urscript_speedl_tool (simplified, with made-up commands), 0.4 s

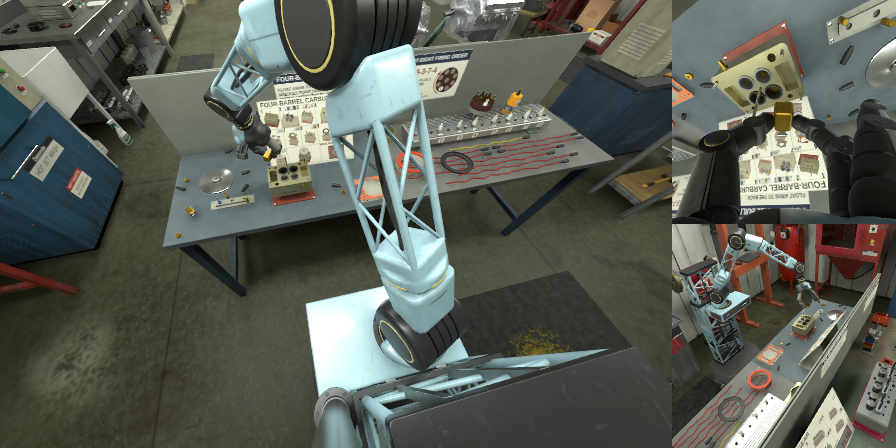R -260 560 690, 7 93 36, -97 -1 23, 21, tips 0 -24 176, 30 106 172, 0 20 178, -30 95 177. Base. Camera 1614, 0 83 55, 100 0 0

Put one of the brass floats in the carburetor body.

speedl(in_tool([0.055, 0.008, 0.106, -0.26, 0.01, -0.67]), a=5)
rq_move(244)
set_thumb([0.000, 0.000, 0.000])
set_index([0.000, 0.000, 0.000])
set_middle([0.000, 0.000, 0.000])
set_ring([0.000, 0.000, 0.000])
set_base([0.000, 0.000, 0.000])
